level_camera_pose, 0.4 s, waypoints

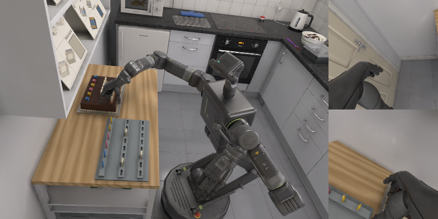R -195 844 1032, -5 98 -20, -100 -6 -5, 60, tips 15 -4 125, 18 100 126, 5 43 86, -10 40 66, -21 39 59. L 253 741 491, 0 100 1, 75 0 66, 96, tips 15 12 123, 21 -106 124, 4 -106 125, -13 -107 122, -28 -104 102. Base. Camera 999, 8 64 76, 99 -12 0
R451711508495598480400494495060t500500500i500500500m500500500r500500500l500500500 L563685373500600501575500566096t500500500i500500500m500500500r500500500l500500500 B500500500

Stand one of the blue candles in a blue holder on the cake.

R451711508495598480400494495071t500491498i497506498m502500489
